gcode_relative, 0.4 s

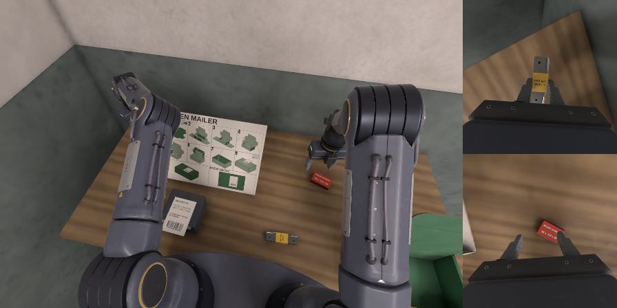R 542 -219 885, 0 0 -100, 18 -98 0, 71. L 624 494 885, 9 14 -99, 84 -54 0, 31. Base. Head 10 54. Camera 47 14 1581, 58 10 -81, 17 -98 0

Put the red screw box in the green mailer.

T1 G91 G1 X-5.1 Y-14.0 Z0.5 A0.0 B0.1 C24.1 S71.0
T2 G91 G1 X-0.2 Y-0.3 Z0.3 A0.0 B0.0 C0.0 S24.8
